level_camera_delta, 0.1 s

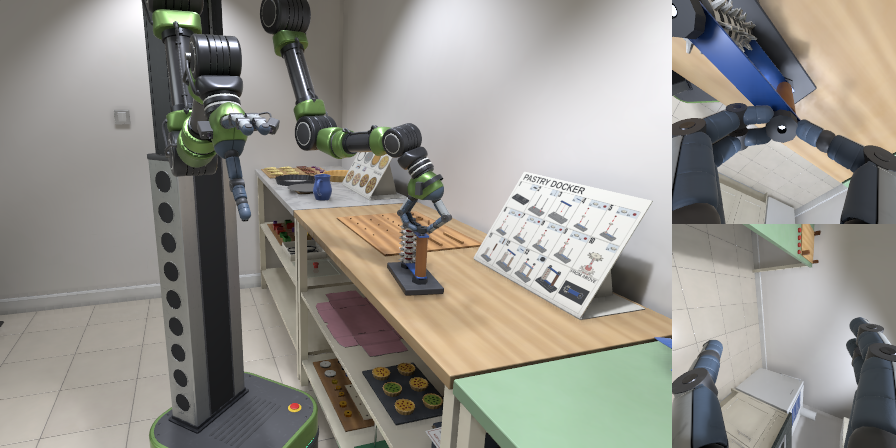R -124 108 674, 40 45 -79, 21 -89 -40, 126, tips 0 -75 146, 12 74 147, -12 74 147. L 220 330 1132, 0 100 0, 80 0 -60, 20, tips 0 19 129, 12 -18 131, -12 -18 130. Base. Camera 482, 0 26 96, 100 -1 0

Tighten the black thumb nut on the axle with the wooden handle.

R500500500i500500500m500500500 L500499499500499500485t500494498i500504498m500504498 B500500500
